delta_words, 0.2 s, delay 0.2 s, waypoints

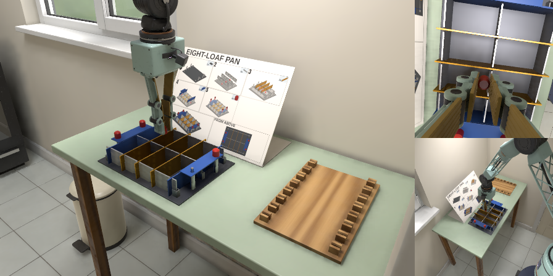R -129 421 872, -1 100 2, -63 1 -78, 18. Base. Camera 542, 0 47 88, 100 1 0

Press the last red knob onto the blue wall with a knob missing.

R right 48 up 2 near 84 tipnear 1 tipright 1 close 18 B500500500
